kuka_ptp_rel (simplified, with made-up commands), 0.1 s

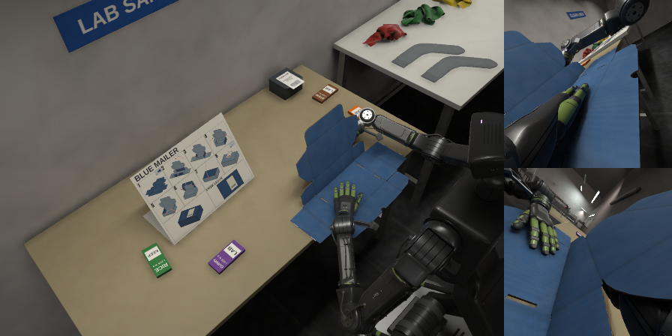R joints 50 17 -30 59 92 -75 -70, 580 -56 853, 6 44 -89, 12 89 45, 28, tips 51 105 75, 27 143 96, 5 153 102, -17 145 97, -40 123 85. L joints 10 36 -30 122 51 -50 -12, 398 60 802, 18 -33 -93, -56 74 -37, 30, tips 56 -104 75, 27 -143 97, 4 -155 101, -18 -146 96, -40 -123 86. Torso joints 369. Base. Camera -117 914 2186, 51 -40 -76, -68 -73 -7

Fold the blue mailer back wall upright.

R: PTP_REL {A1 -0.58, A2 0.38, A3 -1.33, A4 3.51, A5 -1.29, A6 -0.62, A7 2.39}
R: GRIP(29.1)
R: SET_thumb({thumb_x 0.2, thumb_y 0.4, thumb_z -1.1})
L: GRIP(15.4)
L: SET_index({index_x -0.1, index_y -1.5, index_z -0.9})
L: SET_middle({middle_x 0.8, middle_y 1.0, middle_z 0.2})
L: SET_ring({ring_x 0.0, ring_y -1.0, ring_z -0.9})
